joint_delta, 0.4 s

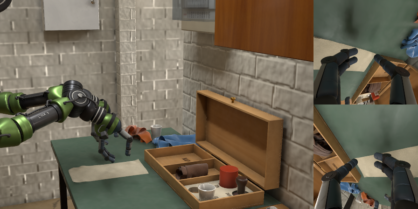R joints -30 -15 115 -44 -59 -120, 468 -100 100, 34 1 -94, -89 33 -32, 38, tips 0 -28 145, 12 27 147, -12 27 147. L joints -28 -12 113 -42 -58 -123, 485 98 101, 34 -1 -94, 90 31 32, 38, tips 0 28 146, 12 -27 146, -12 -27 146. Torso joints 692. Base. Camera 109 -1396 586, 35 91 -23, 93 -36 0

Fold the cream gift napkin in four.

R502565464675425294500i500500500m500500500 L515538487693435265500i500500500m500500500 B500500500
